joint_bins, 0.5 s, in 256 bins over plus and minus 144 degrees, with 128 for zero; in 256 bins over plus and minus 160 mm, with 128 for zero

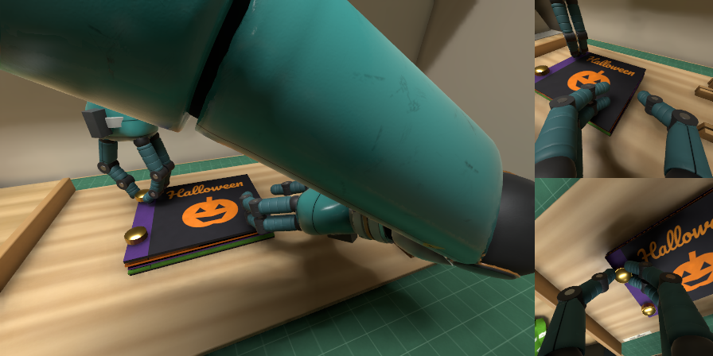R joints 100 13 -90 51 -81 75 -5, 532 65 54, -1 1 -100, -46 -89 0, 13, tips 0 -19 145, 12 9 145, -12 13 146. L joints 97 -16 -107 65 -139 108 46, 450 -113 55, 83 43 -36, 45 -89 -1, 38, tips 0 28 146, 12 -27 147, -12 -27 146. Torso joints 470. Base. Head -19 30. Camera 193 -28 245, 82 -28 -50, -32 -95 0

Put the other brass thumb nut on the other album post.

129 129 126 130 130 127 183 0 128 128 128 128 128 128 128 128 128 128 128 128 128 128 128 128 76 128 128 128 128 128 128 128 128 128 128 128 128 128 128 128
